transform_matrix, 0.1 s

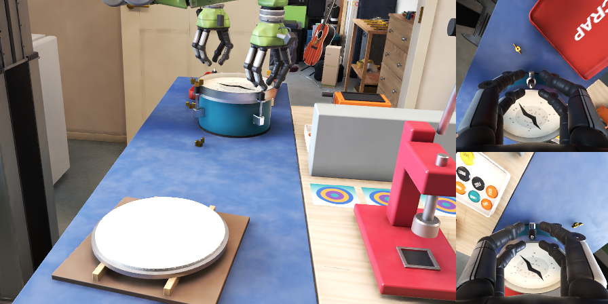R 647 -115 160, 0 0 -100, -81 -58 0, 22, tips 18 -19 147, 18 19 147, -18 19 147, -18 -19 146. L 484 115 159, 0 0 -100, 81 58 0, 22, tips 19 19 147, 18 -19 147, -18 -19 147, -18 19 146. Base. Camera 630 -1253 459, -6 92 -40, 100 8 4
right matrix: 0.581 -0.814 0.002 0.647 -0.814 -0.581 0.005 -0.115 -0.003 -0.004 -1.000 0.160; gripper: 0.022; thumb: 0.018 -0.019 0.147; index: 0.018 0.019 0.147; middle: -0.018 0.019 0.147; ring: -0.018 -0.019 0.146
left matrix: -0.580 0.814 -0.002 0.484 0.814 0.580 0.003 0.115 0.004 0.000 -1.000 0.159; gripper: 0.022; thumb: 0.019 0.019 0.147; index: 0.018 -0.019 0.147; middle: -0.018 -0.019 0.147; ring: -0.018 0.019 0.146
base: 0.000 0.000 0.000

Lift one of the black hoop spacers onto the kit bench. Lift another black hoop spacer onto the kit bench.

right matrix: 0.581 -0.814 0.002 0.647 -0.814 -0.581 0.005 -0.115 -0.003 -0.004 -1.000 0.157
left matrix: -0.580 0.814 -0.002 0.483 0.814 0.580 0.003 0.114 0.004 0.000 -1.000 0.157; middle: -0.018 -0.019 0.146
